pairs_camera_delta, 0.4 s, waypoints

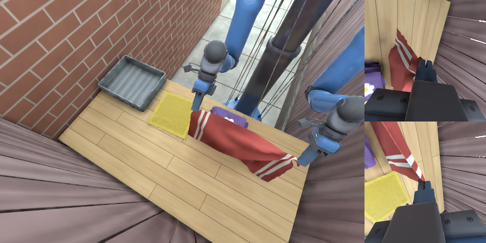R 54 -56 693, -27 81 53, -42 40 -82, 2. L 431 142 605, -27 80 54, -42 41 -81, 2. Base. Camera 977, -3 -41 -91

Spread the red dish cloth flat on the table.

R: position x=+2 y=-2 z=+3 rotation rx=+0.1 ry=+0.0 rz=+0.0 grip=+3 | L: position x=+2 y=-2 z=+3 rotation rx=+0.4 ry=+0.2 rz=-0.1 grip=+2 | base forward=+0 left=+0 turn_left=+0.0
